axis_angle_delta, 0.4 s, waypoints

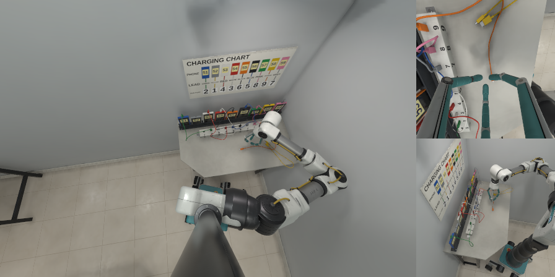R 447 -200 95, -3 12 -99, -96 26 6, 18, tips 0 -15 199, 13 8 200, -14 8 199. Base. Camera 37 1 1079, 35 8 -93, 20 -98 -1

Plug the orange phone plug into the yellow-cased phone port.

position: -3.7 3.6 -4.1; rotation: -0.12 -0.04 0.99 9.1; gripper: 1.9; thumb: 0.0 0.0 0.0; index: 0.0 0.0 0.0; middle: 0.0 0.0 0.1
base: 0.0 0.0 0.0
